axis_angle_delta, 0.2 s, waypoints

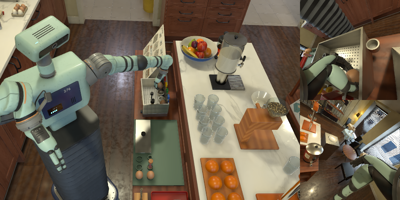R 431 -181 736, 0 0 -100, 100 0 0, 81, tips 13 -10 103, 18 89 104, 3 90 105. L -30 731 102, -2 31 -95, -17 94 31, 38, tips 12 -13 104, 18 -63 105, 3 -64 105. Base. Camera 880 -260 1420, -47 47 -74, 66 75 5

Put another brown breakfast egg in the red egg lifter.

right position: 0.0 0.0 0.0; rotation: 0.01 0.96 0.28 0.1
left position: 0.0 0.1 0.0; rotation: -0.06 -0.96 0.29 0.2; gripper: 4.6; thumb: 0.0 0.4 0.0; index: 0.0 -0.4 0.0; middle: 0.0 -0.4 0.0
base: 0.1 0.0 -0.1
